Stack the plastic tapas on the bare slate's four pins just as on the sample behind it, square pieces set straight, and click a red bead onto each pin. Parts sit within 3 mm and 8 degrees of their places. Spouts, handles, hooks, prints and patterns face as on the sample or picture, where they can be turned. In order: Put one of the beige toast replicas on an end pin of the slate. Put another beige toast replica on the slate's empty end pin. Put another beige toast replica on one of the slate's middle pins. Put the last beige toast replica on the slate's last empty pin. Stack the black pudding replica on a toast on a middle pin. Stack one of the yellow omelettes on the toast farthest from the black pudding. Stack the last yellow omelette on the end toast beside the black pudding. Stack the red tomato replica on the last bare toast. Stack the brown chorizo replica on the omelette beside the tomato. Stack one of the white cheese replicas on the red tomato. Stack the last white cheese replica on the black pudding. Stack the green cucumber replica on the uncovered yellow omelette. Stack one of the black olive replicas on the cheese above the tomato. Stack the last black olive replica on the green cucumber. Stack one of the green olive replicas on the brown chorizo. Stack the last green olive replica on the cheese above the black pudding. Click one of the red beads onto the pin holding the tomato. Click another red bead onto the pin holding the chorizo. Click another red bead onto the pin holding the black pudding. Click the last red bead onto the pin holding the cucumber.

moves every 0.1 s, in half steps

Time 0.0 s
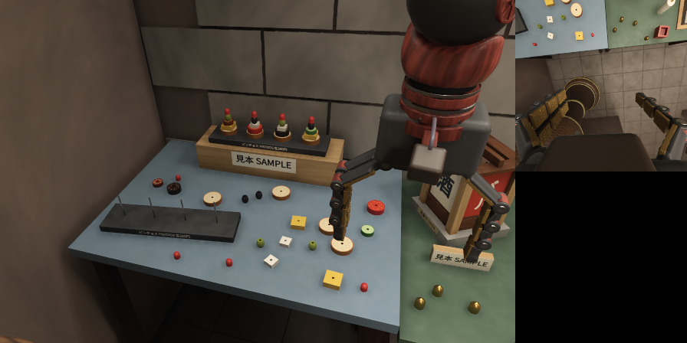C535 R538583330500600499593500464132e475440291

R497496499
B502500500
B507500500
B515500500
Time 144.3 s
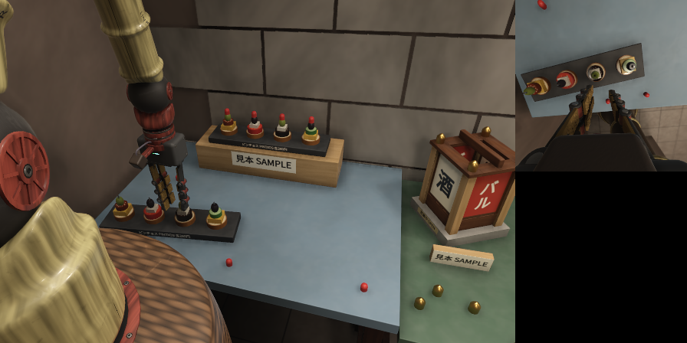C535 R444641419500600500594500465032e444473382

R494560415
R498562437
R499554458
R500538477
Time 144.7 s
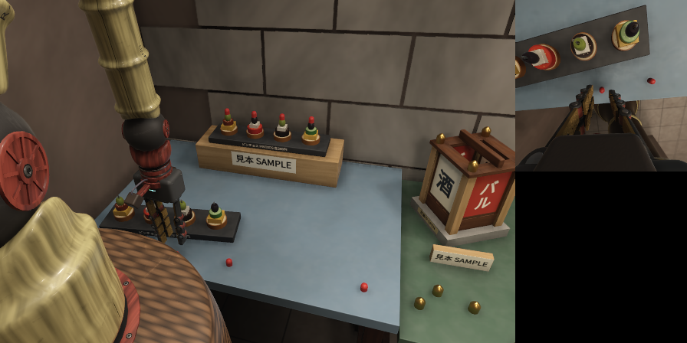C535 R443653406500600500593500465032e443481384

R500524487
R500510496
hold
R502496499
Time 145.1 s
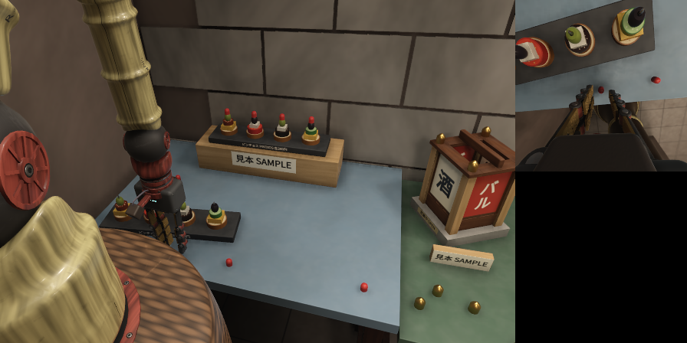C535 R443657404500600500594500465032e443485386

hold
R502498499
R501508497
R501518497
R501526497
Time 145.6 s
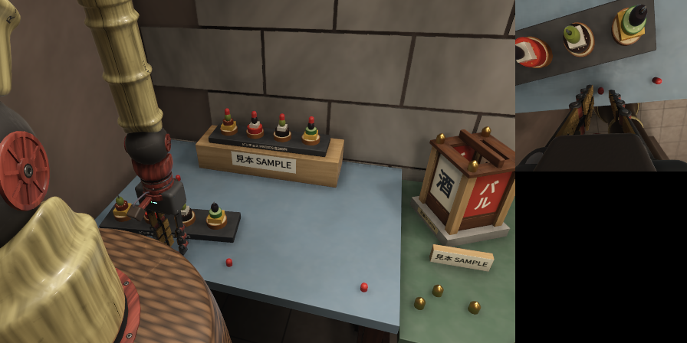C535 R443659404500600500594500465032e443487387

R501526497502500499475
R501522497
R499514498
R501506497
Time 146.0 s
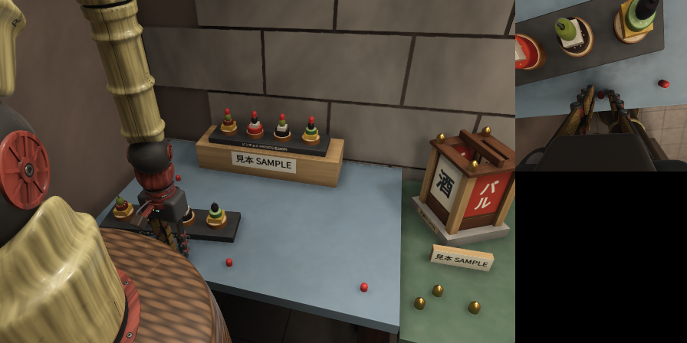C535 R443664405500600500594500465026e443491389

Re499504520
R501496497
hold
hold
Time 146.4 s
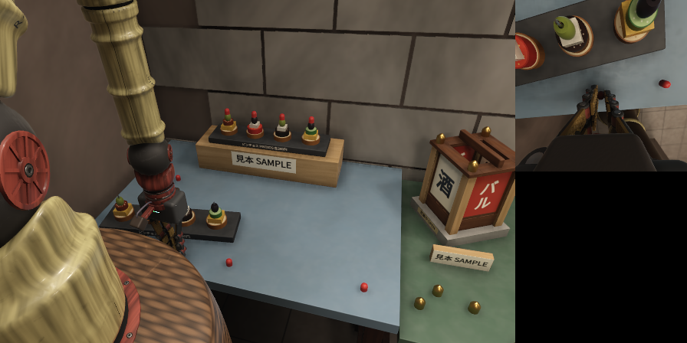C535 R443664405500600500594500465013e443491390

hold
hold
R501486497
R500470500
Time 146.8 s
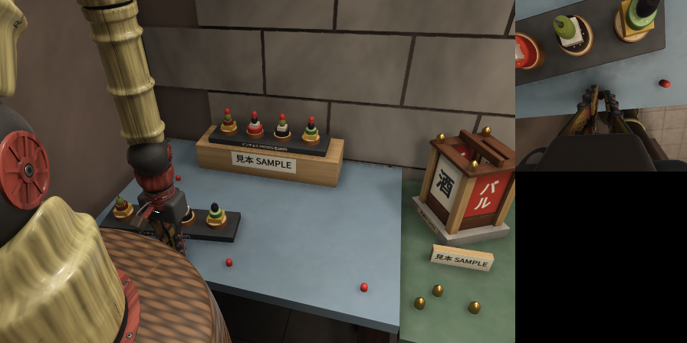C535 R443664404500600500594500465012e443491389

R495446508
R486430520
R473424542
R461428562
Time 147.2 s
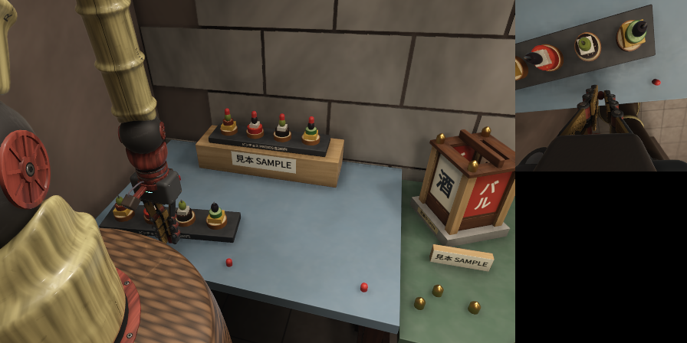C535 R440651409500600501593500464012e441480385

R453436573
R451442576
R455450573
R457460567501500502500
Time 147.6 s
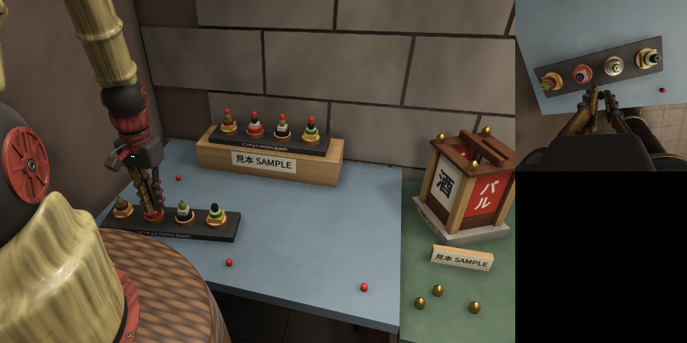C535 R430640425501600500594499465012e435474383

R465474556
R471488543
R482500526
R492506514
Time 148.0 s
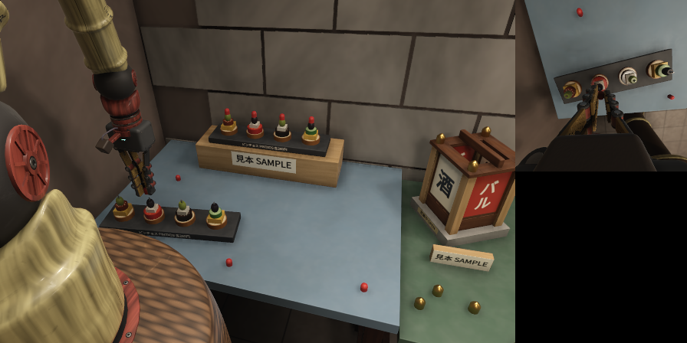C535 R424637435501600500594500465012e431475385

hold
R501500497
hold
hold
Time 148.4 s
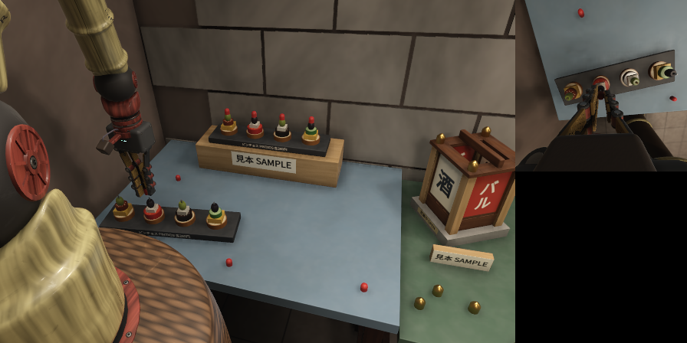C535 R423638435500600500594500465012e431476386

R501502497
R502510499
R502512499
R502512499
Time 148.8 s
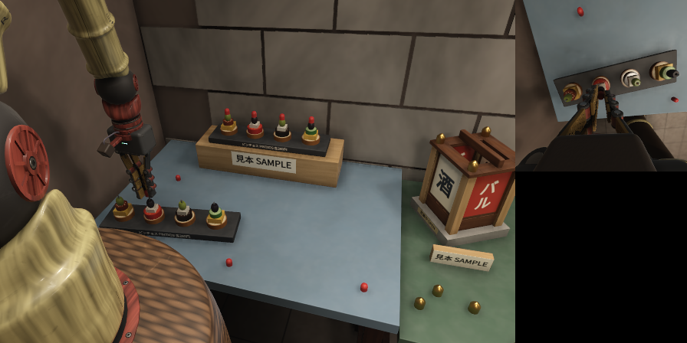C535 R423641435500600500594500465012e431478387

R501510497
R502512495
R500510496
R501512497
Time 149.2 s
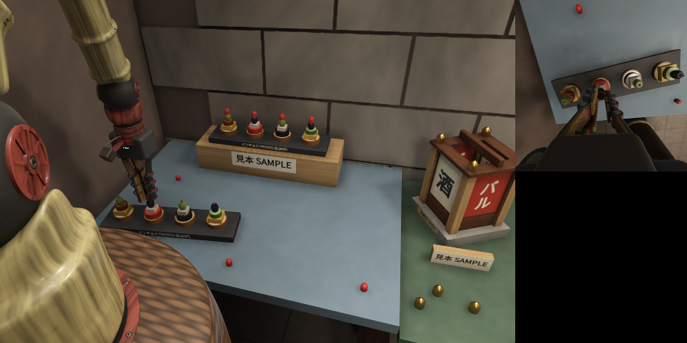C535 R424644435500600500594500465012e431480388

R501514497
R501522497
R501528497
R501530497
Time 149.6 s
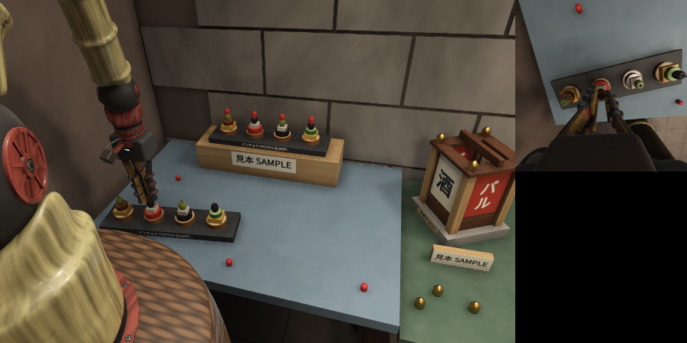C535 R423645435500600501593500464013e431482389

R501530497
hold
hold
R501514497
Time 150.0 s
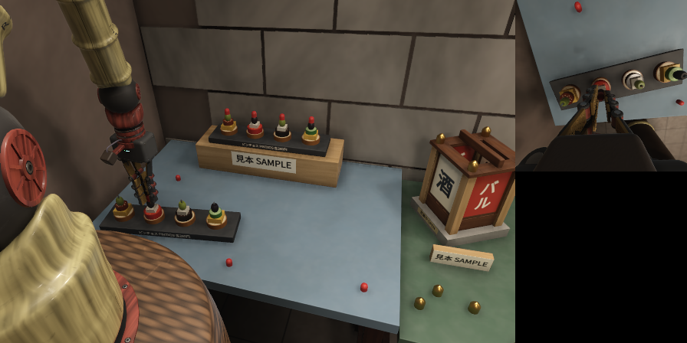C535 R423645435500600500593500465012e431483390

R501504497
R501498497
R501492497
hold
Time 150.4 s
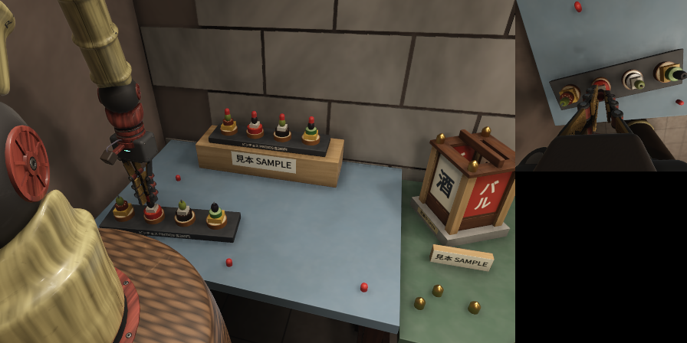C535 R423645435500600500594500465012e431482389

hold
R501494497501500502521
R501496497
hold
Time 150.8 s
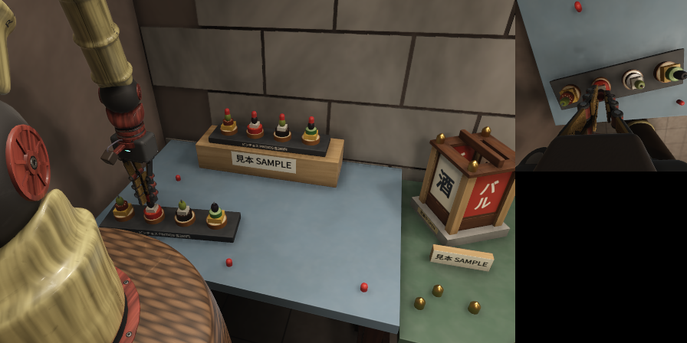C535 R423645435500600500593500464012e431482389

hold
hold
hold
hold
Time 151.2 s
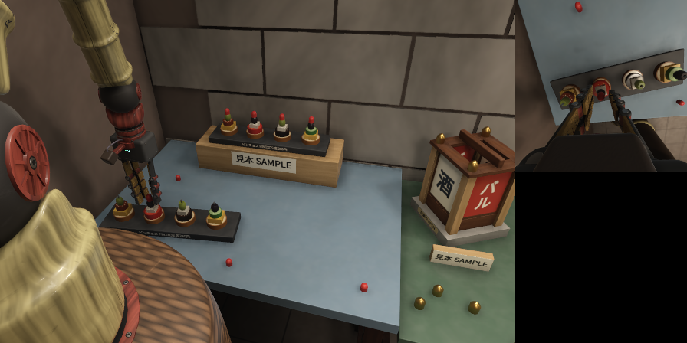C535 R423645435500600500594500465033e431482389

hold
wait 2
R501484497
R502470499
R503454514
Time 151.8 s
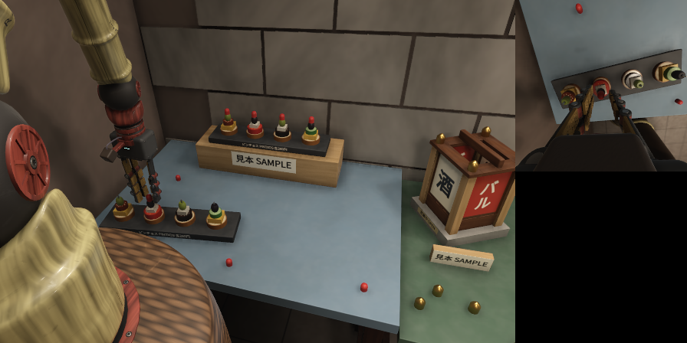C535 R424643436500600500594500465033e431480388

R506450532
R509470565
R514500589
R516524601
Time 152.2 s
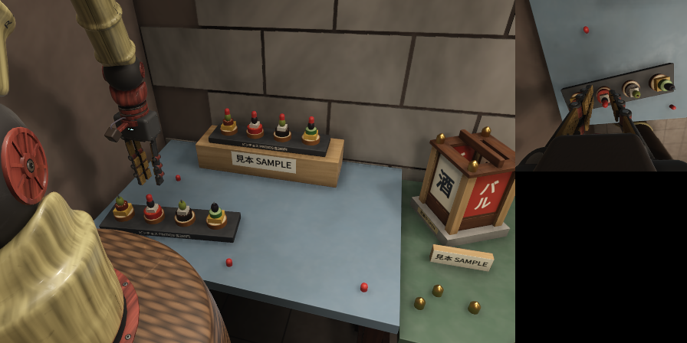C535 R425637447500600500593500464033e433480390

R515530603
R513534598
R514538593
R513540585
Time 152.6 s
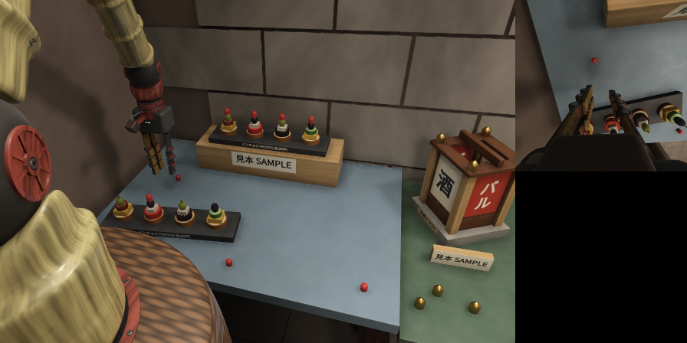C535 R428645469500600499593500464033e435496400

R511540575
R509538559
R507532542
R505524524
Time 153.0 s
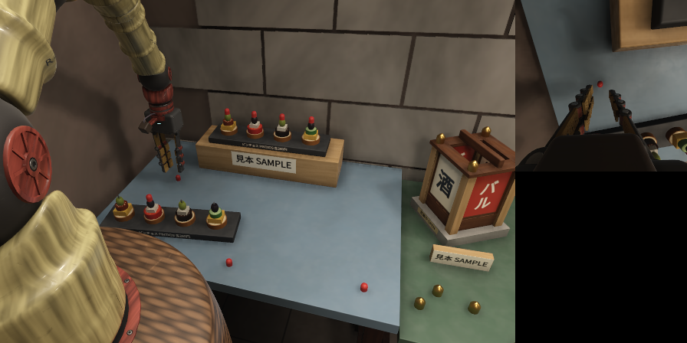C535 R430654482500600499593500464033e436511406

R504514509
R503506501
hold
hold
